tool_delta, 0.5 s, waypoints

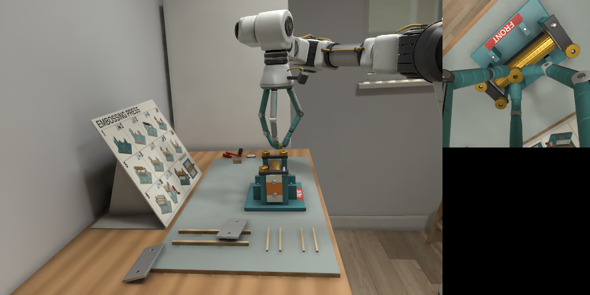R 135 223 961, -1 100 0, -98 -1 -19, 16, tips 0 -16 198, 12 7 199, -11 6 199. Base. Camera 379, -1 23 97, 100 6 0

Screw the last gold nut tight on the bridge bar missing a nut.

R577516508500501420485t500511497i487491495m513491495
